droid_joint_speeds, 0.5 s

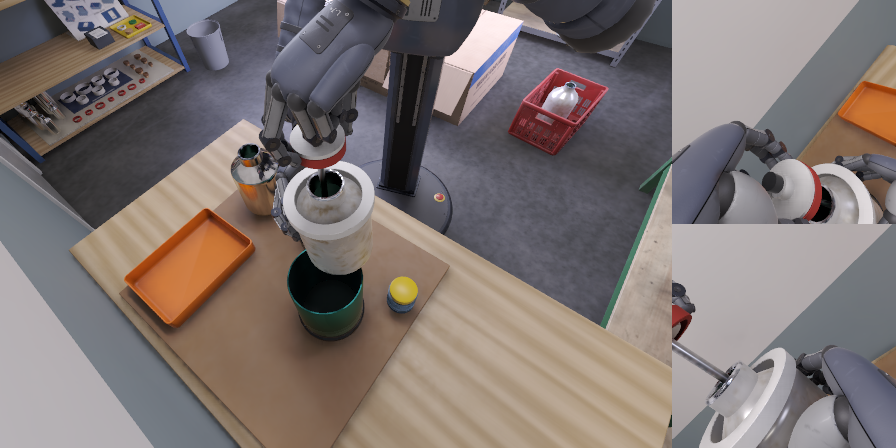R joints 31 11 -34 106 -8 -45 121, 647 3 305, 57 82 -6, 82 -57 -3, 96, tips 15 -14 122, 20 106 124, 4 105 126, -13 103 121, -28 99 105. L joints 100 12 -63 60 78 -84 9, 655 10 447, 0 0 -100, -78 62 0, 54, tips 15 -12 125, 24 -81 126, 6 -81 126, -10 -43 56, -22 -41 51. Torso joints 700. Base. Camera 901 138 701, -49 -23 -84, -35 94 -6

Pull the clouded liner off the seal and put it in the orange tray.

[0.00, 0.07, 0.04, 0.02, 0.06, 0.00, -0.02, 0.07, 0.000, 0.000, 0.000, 0.000, 0.000, 0.000, 0.000, 0.000, 0.000, 0.000, 0.000, 0.000, 0.000, 0.000, 0.000, 0.35, -0.21, 0.12, -0.68, 0.06, -0.19, -0.37, 0.59, 0.000, 0.000, 0.000, 0.000, 0.000, 0.000, 0.000, 0.000, 0.000, 0.000, 0.000, 0.000, 0.000, 0.000, 0.000, 0.000, 0.000, 0.000, 0.000]
